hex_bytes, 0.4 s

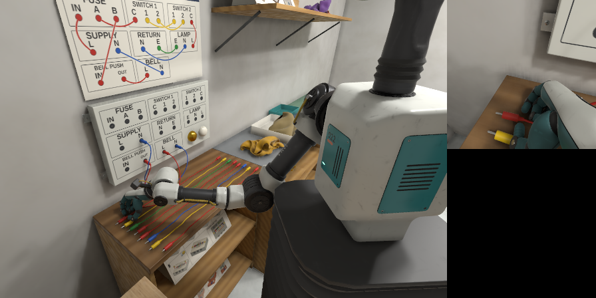R -354 600 601, -36 85 -40, -78 -4 62, 9, tips 18 30 106, 17 64 108, 6 43 74, -10 40 66, -21 39 60. Base. Camera 1404, 0 47 88, 100 0 0

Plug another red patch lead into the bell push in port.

94E7835EC8567FD7E4E4D8017FE8008008008008008008008008008008027F17FC800800800
